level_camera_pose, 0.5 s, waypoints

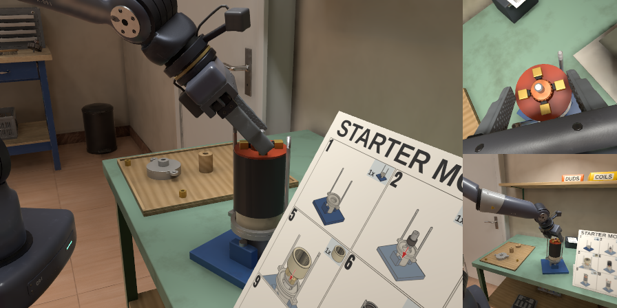R 38 189 579, 66 75 3, 4 0 -100, 69. Camera 394, 0 35 94, 100 1 0
R509547395566575503504500400069

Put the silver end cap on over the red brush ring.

R503540395566575503506499400069
